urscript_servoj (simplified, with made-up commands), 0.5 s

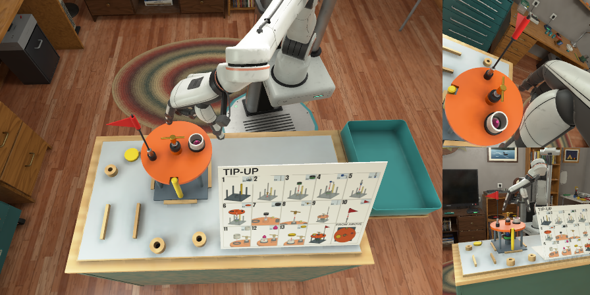R joints 38 21 66 -69 105 48, 476 -481 241, 1 0 -100, -50 -87 0, 95, tips 22 -12 176, 22 146 177, 9 62 105, -14 57 94, -31 56 84. Torso joints 386. Camera 920 -484 892, -48 9 -87, 20 98 -1
servoj([0.6712, 0.3613, 1.1502, -1.2065, 1.8377, 0.8456])
rq_move(78)
set_thumb([0.022, -0.012, 0.176])
set_index([0.022, 0.146, 0.177])
set_middle([0.009, 0.062, 0.105])
set_ring([-0.014, 0.057, 0.094])
set_little([-0.031, 0.056, 0.084])
set_torso([0.386])

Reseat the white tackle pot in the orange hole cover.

servoj([0.6724, 0.3484, 1.1713, -1.1928, 1.8180, 0.8752])
rq_move(102)
set_thumb([0.021, -0.003, 0.177])
set_index([0.022, 0.134, 0.178])
set_ring([-0.014, 0.057, 0.093])
set_little([-0.030, 0.056, 0.084])
